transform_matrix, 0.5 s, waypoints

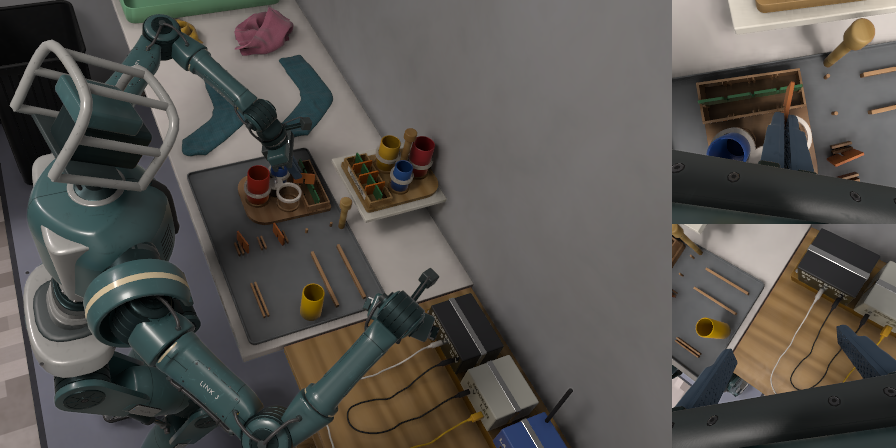R 506 -365 279, 35 36 -86, 70 -71 -1, 110. L 508 186 121, 43 -18 -88, -39 -92 0, 3. Base. Camera 28 -872 1369, 32 54 -78, 92 -38 11
right matrix: 0.621 0.699 0.354 0.506 0.601 -0.715 0.359 -0.365 0.504 -0.010 -0.864 0.279; gripper: 0.110
left matrix: 0.815 -0.389 0.430 0.508 -0.343 -0.921 -0.184 0.186 0.467 0.002 -0.884 0.121; gripper: 0.003
base: 0.000 0.000 0.000

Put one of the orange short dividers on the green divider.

right matrix: 0.621 0.699 0.354 0.506 0.600 -0.715 0.359 -0.365 0.504 -0.010 -0.864 0.279
left matrix: 0.883 -0.059 0.466 0.536 -0.050 -0.998 -0.031 0.212 0.467 0.004 -0.884 0.104
